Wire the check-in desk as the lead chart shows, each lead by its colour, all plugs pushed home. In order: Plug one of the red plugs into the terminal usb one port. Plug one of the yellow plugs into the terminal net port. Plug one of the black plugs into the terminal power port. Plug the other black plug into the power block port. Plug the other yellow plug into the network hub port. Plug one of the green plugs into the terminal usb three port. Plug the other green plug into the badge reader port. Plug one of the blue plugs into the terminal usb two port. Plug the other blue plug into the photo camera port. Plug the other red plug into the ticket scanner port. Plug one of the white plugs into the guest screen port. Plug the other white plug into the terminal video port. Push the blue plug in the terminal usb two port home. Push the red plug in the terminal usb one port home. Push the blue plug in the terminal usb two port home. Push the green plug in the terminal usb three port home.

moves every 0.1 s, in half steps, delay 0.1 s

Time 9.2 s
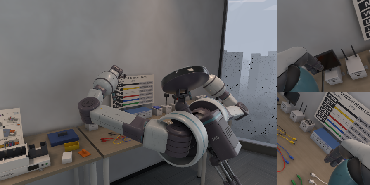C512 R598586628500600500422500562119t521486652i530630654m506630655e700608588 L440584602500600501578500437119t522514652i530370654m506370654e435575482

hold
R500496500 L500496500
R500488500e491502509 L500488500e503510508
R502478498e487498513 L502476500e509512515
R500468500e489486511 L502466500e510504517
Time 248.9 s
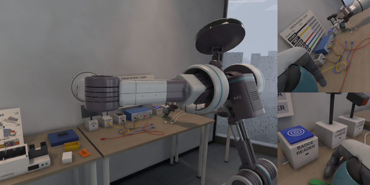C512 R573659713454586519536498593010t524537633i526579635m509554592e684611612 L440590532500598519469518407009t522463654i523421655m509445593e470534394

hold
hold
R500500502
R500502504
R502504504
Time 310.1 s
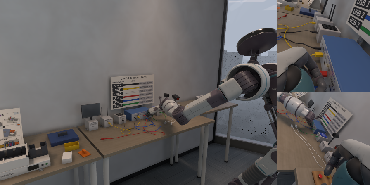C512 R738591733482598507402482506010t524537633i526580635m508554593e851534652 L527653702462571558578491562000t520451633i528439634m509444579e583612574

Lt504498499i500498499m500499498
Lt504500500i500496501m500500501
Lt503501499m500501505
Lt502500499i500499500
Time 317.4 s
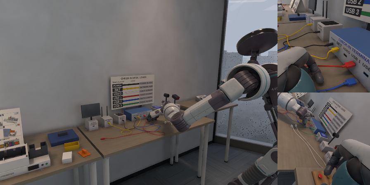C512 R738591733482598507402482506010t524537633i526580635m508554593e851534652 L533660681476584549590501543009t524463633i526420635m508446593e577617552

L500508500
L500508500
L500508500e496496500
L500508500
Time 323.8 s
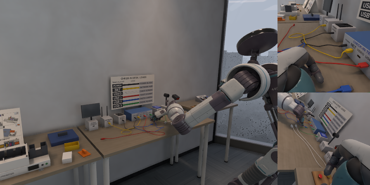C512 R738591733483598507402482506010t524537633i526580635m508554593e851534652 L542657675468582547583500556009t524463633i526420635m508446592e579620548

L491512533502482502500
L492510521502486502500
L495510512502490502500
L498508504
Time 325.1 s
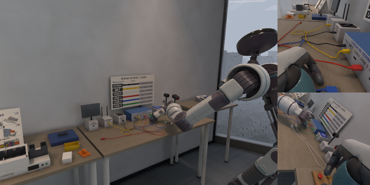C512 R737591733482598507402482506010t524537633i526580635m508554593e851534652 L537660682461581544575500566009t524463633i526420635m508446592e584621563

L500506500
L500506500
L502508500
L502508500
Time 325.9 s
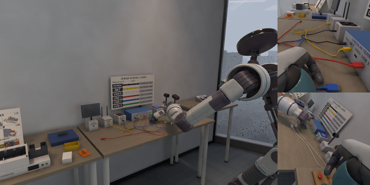C512 R738591733482598507402482506010t524537633i526580635m508554593e851534652 L537662682461581544575500566009t525463633i526420635m508446592e585621563

hold
Lt499500500
hold
Lt499497500i500503500
Lt499496500i500504500
L500504498i501505500
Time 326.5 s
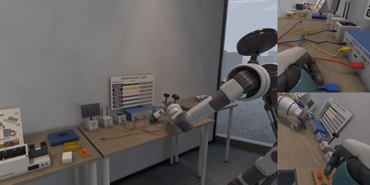C512 R738591733482598507402482506010t524537633i526580635m508554593e851534652 L537662682461581544575500566006t525461633i526423635m508446592e585621563

Lt500497500i501505500
Lt499497500i500505500
L498504500t499497500i500505501
Lt499497500i500505501
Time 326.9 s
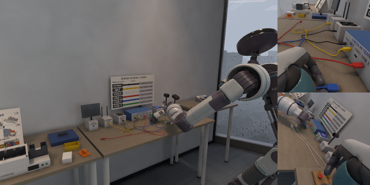C512 R738591733482598507402482506010t524537633i526580635m508554593e851534652 L538662682461581544575500566001t525458633i527428635m508446592e585622563

Lt499496500i501505500
Lt499496500i501506499
Lt499498499i500503498
Lt500495497i501506497m500500498
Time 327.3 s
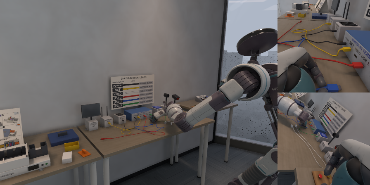C512 R738591733482598507402482506010t524537633i526580635m508554593e851534652 L538662682461581544575500566000t525456634i528433636m508446592e585622563

Lt500490495i502509495m500501496
Lt500489495i502510495
L500500500m500500496
L500496500m500500496
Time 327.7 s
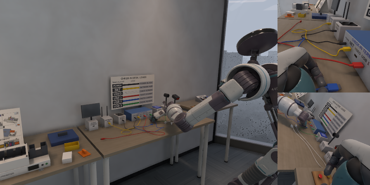C512 R738591733482598507402482506010t524537633i526580635m508554593e851534652 L537662682461581544575500566000t526455633i528435635m509447589e585622563

L500488502m500500496
L499476506t500492497i501507497m500500496
L499466510504498502500t500495498i501504498m500500496
L498462516509496507500m500500496
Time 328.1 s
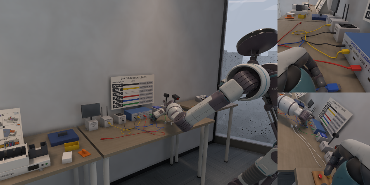C512 R737591733482598507402482506010t524537633i526580635m508554593e851534652 L537659683461581544575500566000t525455633i528435635m509446584e585621563

L496468522511494509500i501505498m500500497
L491478527511494509500m500499497
L489488527509496507500e502490520
L492496521
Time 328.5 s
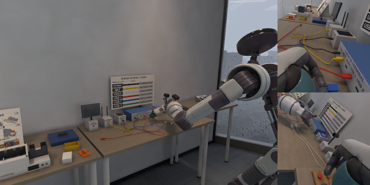C512 R738591733482598507402482506010t524537633i526580635m508554593e851534652 L536652688454575549572499569000t525455633i528435636m509446579e586620567

L495498514502500502500
hold
hold
hold
hold
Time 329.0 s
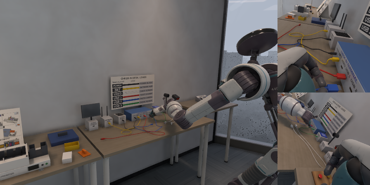C512 R738591733482598507402482506010t524537633i526580635m508554593e851534652 L535652690453573550572499569000t525455633i528435636m509445579e586619569

L498502502506504503500
L498500504512508505500
L499498506514510505500i501506497m500499500
L501494510512510503500i501505497
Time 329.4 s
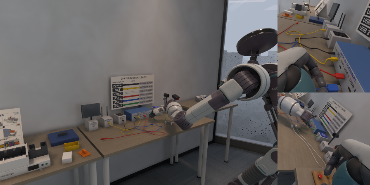C512 R737591733482598507402482506010t524537633i526580635m508554593e851534652 L534652691453569555575497567000t525455633i528435636m509445579e586620567

L501496510508506503500
L503494508
L503496506
hold
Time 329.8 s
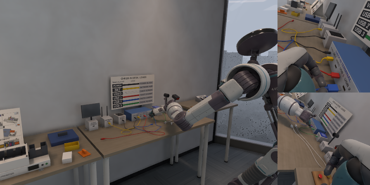C512 R738591733482598507402482506010t524537633i526580635m508554593e851534652 L535650693454566560577496564000t525455633i528435636m509444579e585620565

hold
hold
L498502500
L496502504
L495502506
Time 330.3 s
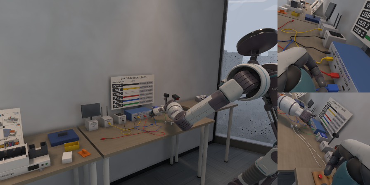C512 R737591733482598507402482506010t524537633i526580635m508554593e851534652 L535650694454566560577496564000t525455633i528435636m509444579e585620565

L495502506
L496502504
L496500504
L496502504
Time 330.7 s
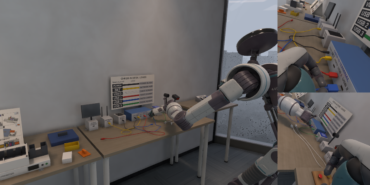C512 R737591733482598507402482506010t524537633i526580635m508554593e851534652 L534651695454566560577496564000t525455633i528435636m509444579e586620566

L496504504
hold
L498502502
L496502500
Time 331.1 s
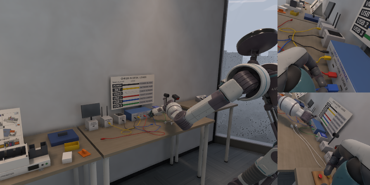C512 R737591733482598507402482506010t524537633i526580635m508554593e851534652 L533651695454566560577496564000t525455633i528435636m509444579e586620567

L496504500
L496504500
L498504502
L498502502
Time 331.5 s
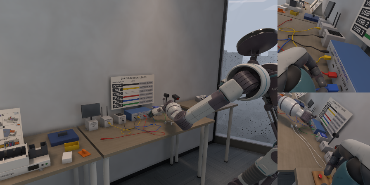C512 R737591733482598507402482506010t524537633i526580635m508554593e851534652 L532652695454566560577496564000t525455633i528435636m509444579e586620567

L498502502
L496504502
hold
L500500500
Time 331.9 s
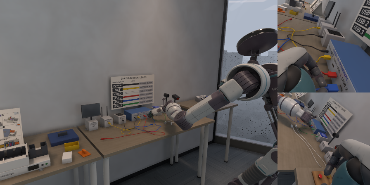C512 R738591733482598507402482506010t524537633i526580635m508554593e851534652 L531653696454566560577496564000t525455633i528435636m509444579e586620567

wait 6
L500500502
hold
L500502504
L498502502
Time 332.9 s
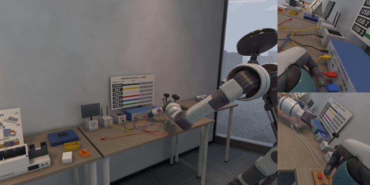C512 R738591733482598507402482506010t524537633i526580635m508554593e851534652 L531653696454566560577496564000t525455633i528435636m509444579e586620567

L498504502
L496504502
L496504502
L496504502
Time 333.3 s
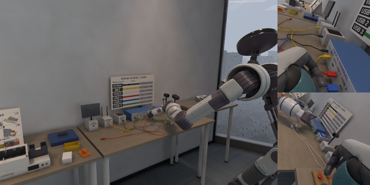C512 R738591733482598507402482506010t524537633i526580635m508554593e851534652 L531653696454566560577495564000t525455633i528435636m509444579e586620568

L496504502
L496504502
L496504502
L496504502
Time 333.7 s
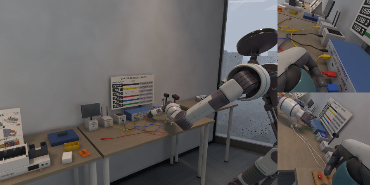C512 R738591733482598507402482506010t524537633i526580635m508554593e851534652 L530654696454566560577495564000t525455633i528435636m509444579e586620568

L496504504t500494497i501506497
L496504504t500493497i501507496
L498504502t500492496i501508495
L496506502t501491496i501509495
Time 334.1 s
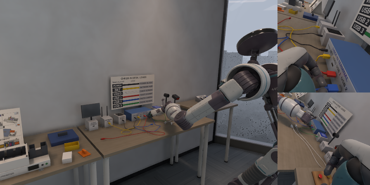C512 R738591733482598507402482506010t524537633i526580635m508554593e851534652 L530654696454566560577495563000t525455633i528435636m509444579e586620568

Lt501490495i502510494
Lt501489495
L500500500
hold
